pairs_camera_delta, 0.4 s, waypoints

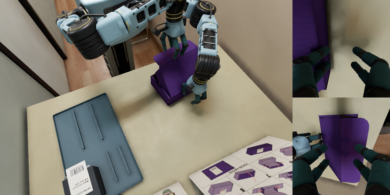R 117 -204 639, 12 59 79, -51 -65 56, 55, tips 19 -35 131, 19 35 131, -19 35 131, -19 -35 131. L 218 -9 711, 3 47 88, 53 74 -42, 45, tips 19 30 131, 19 -30 131, -19 -31 131, -19 30 132. Base. Camera 706, -3 -47 -88

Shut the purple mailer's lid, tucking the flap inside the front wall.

R: position x=-2 y=+2 z=+15 rotation rx=+0.6 ry=-1.0 rz=-0.1 grip=-1 thumb thumb_x=+0 thumb_y=-1 thumb_z=+0 index index_x=+0 index_y=+0 index_z=+0 middle middle_x=+0 middle_y=-1 middle_z=+1 ring ring_x=+0 ring_y=+0 ring_z=+0 | L: position x=+0 y=+0 z=+0 grip=-1 thumb thumb_x=+0 thumb_y=+0 thumb_z=+0 index index_x=+0 index_y=+0 index_z=+0 middle middle_x=+0 middle_y=+1 middle_z=+0 ring ring_x=+0 ring_y=+0 ring_z=+0
